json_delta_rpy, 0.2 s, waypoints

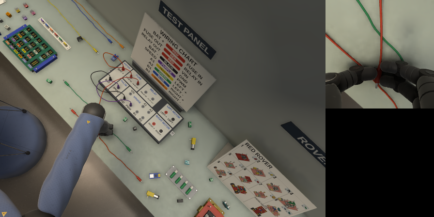R 634 -455 2, 0 0 -100, 86 -51 0, 4, tips 0 -16 158, 15 10 160, -15 11 160. Base. Camera 619 -747 1277, 28 17 -94, 83 -53 15

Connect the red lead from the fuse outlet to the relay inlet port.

{"arm": {"position": {"x": 1.4, "y": -0.1, "z": 6.2}, "rotation": {"roll": 0.0, "pitch": -0.1, "yaw": 0.0}, "grip": 0.00, "thumb": {"thumb_x": 0.0, "thumb_y": 4.6, "thumb_z": -1.7}, "index": {"index_x": 0.0, "index_y": -3.4, "index_z": -1.5}, "middle": {"middle_x": 0.0, "middle_y": -4.2, "middle_z": -1.8}}}
